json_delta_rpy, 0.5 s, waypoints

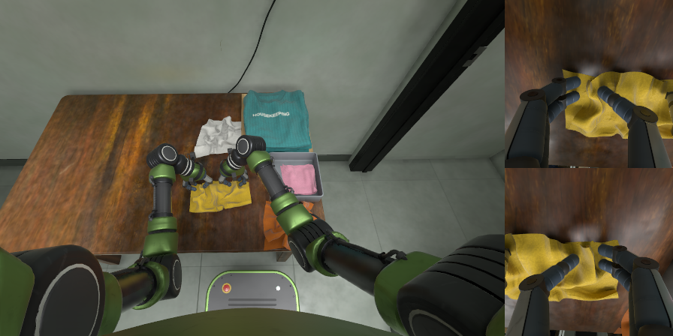R 508 71 29, 0 -1 -100, 24 -97 1, 26, tips 0 -22 146, 12 21 147, -12 21 146. L 496 211 24, 3 0 -100, 4 -100 0, 23, tips 0 21 145, 12 -20 146, -12 -20 147. Base. Head 0 60. Camera 100 1 859, 50 0 -87, 0 -100 0

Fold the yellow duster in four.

{"right": {"position": {"x": -0.5, "y": 1.1, "z": -9.5}, "rotation": {"roll": 0.0, "pitch": 0.1, "yaw": 0.5}, "grip": 0.21, "thumb": {"thumb_x": 0.0, "thumb_y": -0.7, "thumb_z": 0.2}, "index": {"index_x": 0.0, "index_y": 0.4, "index_z": 0.2}, "middle": {"middle_x": 0.0, "middle_y": 0.7, "middle_z": 0.2}}, "left": {"position": {"x": -0.5, "y": 0.3, "z": -5.7}, "rotation": {"roll": 0.4, "pitch": 0.3, "yaw": 0.0}, "thumb": {"thumb_x": 0.0, "thumb_y": -0.1, "thumb_z": -0.4}, "index": {"index_x": 0.0, "index_y": 0.2, "index_z": -0.6}, "middle": {"middle_x": 0.0, "middle_y": -0.5, "middle_z": -0.7}}, "base": {"forward": 0.0, "left": -0.2, "turn_left": 0.0}, "head": {"pan": 0.2, "tilt": 0.0}}
